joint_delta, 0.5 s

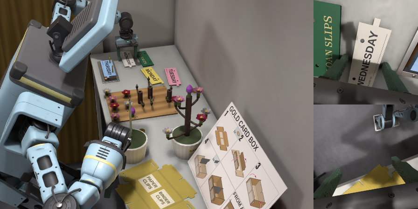R joints 93 74 -57 144 100 -103 70, 289 -296 79, -20 0 -98, 0 100 0, 110. L joints 56 103 -46 95 101 -67 97, 358 635 14, 0 0 -100, -98 -20 0, 74. Torso joints 325. Base. Camera 390 -1347 1183, 5 80 -60, 100 -6 0

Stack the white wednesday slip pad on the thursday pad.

L499500501502496501503478 B500500500
